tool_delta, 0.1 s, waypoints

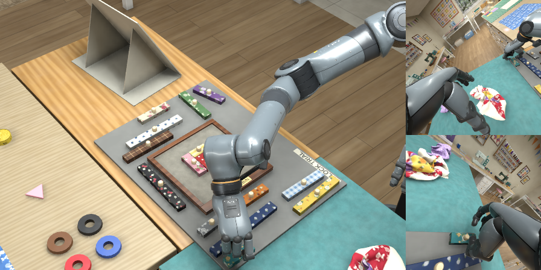R 76 1064 721, 1 100 -7, 16 -7 -99, 12, tips 17 27 108, 26 66 109, 6 44 75, -13 40 66. L 403 827 753, 0 100 0, 58 0 81, 96, tips 17 13 122, 29 -106 123, 6 -107 125, -18 -107 121. Camera 1114, 0 70 71, 100 0 0

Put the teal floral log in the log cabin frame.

R498497516500500500501t500499500i500500500m500500499r500500500 L500500500
